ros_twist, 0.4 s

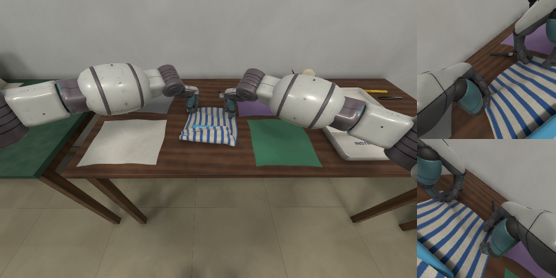R 846 -101 821, 4 3 -100, 99 13 4, 32, tips 22 34 152, 30 85 154, 6 87 154. L 868 78 817, 2 -6 -100, -97 25 -3, 1, tips 24 -54 147, 30 -72 151, 6 -79 152. Base. Head 0 49. Camera 231 0 1323, 66 0 -75, 0 -100 0

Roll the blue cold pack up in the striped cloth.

right_twist: {linear: {x: -0.009, y: -0.001, z: -0.001}, angular: {x: 0.00, y: 0.00, z: 0.00}}
right_gripper: {position: 0.028}
right_thumb: {thumb_x: 0.001, thumb_y: 0.012, thumb_z: -0.002}
right_index: {index_x: 0.000, index_y: -0.012, index_z: 0.001}
right_middle: {middle_x: 0.000, middle_y: -0.009, middle_z: 0.002}
left_twist: {linear: {x: -0.007, y: 0.002, z: 0.001}, angular: {x: 0.00, y: 0.00, z: 0.00}}
left_gripper: {position: 0.016}
left_thumb: {thumb_x: -0.003, thumb_y: 0.029, thumb_z: 0.008}
left_index: {index_x: -0.001, index_y: -0.014, index_z: 0.005}
left_middle: {middle_x: -0.001, middle_y: -0.004, middle_z: 0.005}
cmd_vel: {linear: {x: 0.000, y: 0.000}, angular: {z: 0.000}}
head: {pan: 0.00, tilt: 0.00}
